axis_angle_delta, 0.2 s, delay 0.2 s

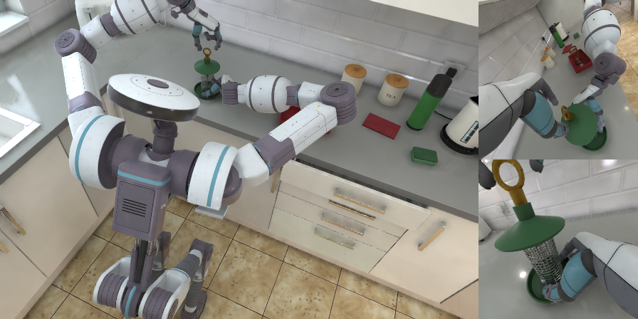R 717 39 931, 18 68 -71, 98 -22 3, 42, tips 32 15 153, 27 101 155, 9 54 91. L 734 62 1146, 4 -1 -100, -30 95 -2, 30, tips 23 -24 155, 22 -95 153, 9 -55 93. Camera -503 -380 1958, 63 13 -76, 27 -96 6

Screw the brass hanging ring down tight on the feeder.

right position: 0.1 0.2 -2.5; rotation: -0.43 0.90 -0.06 2.7; gripper: 4.5; thumb: -1.1 -0.1 0.0; index: -0.5 0.1 0.0; middle: 0.0 0.0 0.0
left position: 0.4 0.1 -0.5; rotation: -0.05 0.02 1.00 24.2; gripper: 3.0; thumb: -0.1 0.0 -0.1; index: -0.1 0.2 0.1; middle: 0.0 0.0 0.0
